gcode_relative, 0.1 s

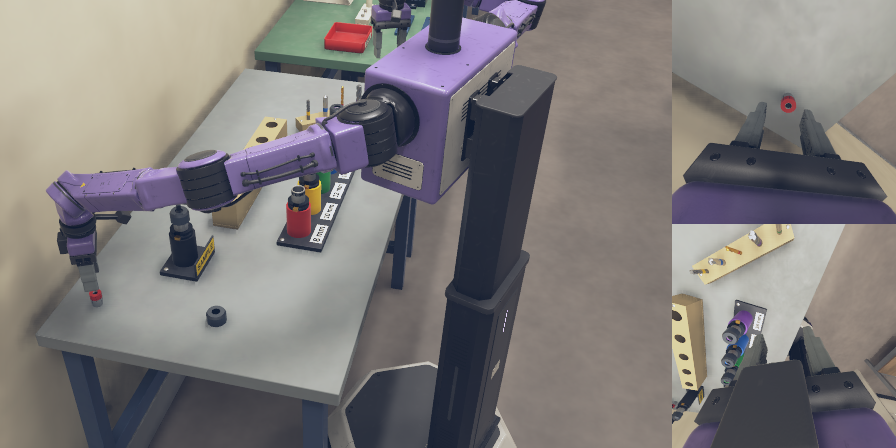R 390 -419 274, 0 0 -100, -68 -73 0, 54. L 564 519 71, -1 0 -100, -72 70 0, 48. Base. Camera -513 1283 1125, 42 -68 -60, -84 -54 1

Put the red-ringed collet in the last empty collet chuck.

G4 P0
